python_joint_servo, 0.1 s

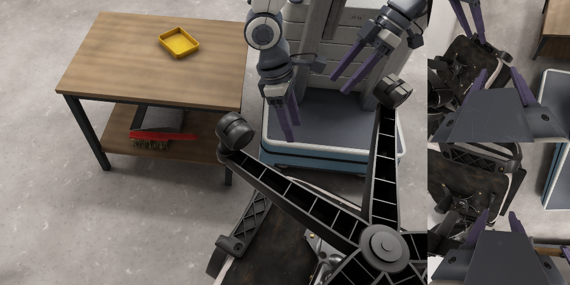R joints 24 48 120 67 27 16, 659 -243 704, 19 38 -91, -96 26 -9, 44. L joints -52 41 140 0 -37 -25, 542 -143 746, 37 -46 -80, -92 -30 -26, 50. Torso joints 607. Camera 1136 -346 1288, -58 -9 -81, -14 99 -1
right.servo_j([0.422, 0.836, 2.089, 1.169, 0.476, 0.271])
right.gripper.move(0.044)
left.servo_j([-0.900, 0.712, 2.436, 0.008, -0.646, -0.443])
left.gripper.move(0.050)
torso.move(0.607)

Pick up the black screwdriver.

right.servo_j([0.422, 0.838, 2.088, 1.172, 0.475, 0.268])
left.servo_j([-0.900, 0.714, 2.435, 0.008, -0.646, -0.443])
torso.move(0.583)
